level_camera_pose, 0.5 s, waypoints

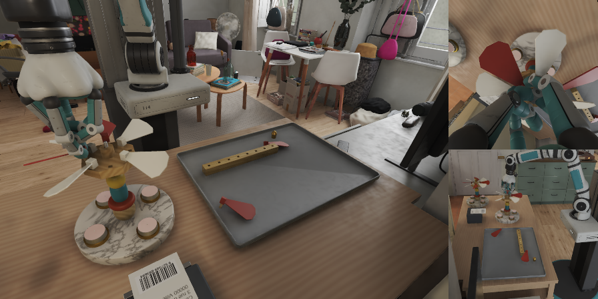R -228 224 330, 5 99 -11, 88 1 47, 25, tips 0 29 98, 13 -4 147, 5 -15 115, -4 -17 113, -10 -3 145. Base. Camera 431, 2 56 83, 100 -3 0
R443556333505599489588501547025t500500500i500500500m500500500r500500500l500500500 B500500500

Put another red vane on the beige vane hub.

R443557332503600491591501541031t500499502i490500495m483498480r517499482l509500495
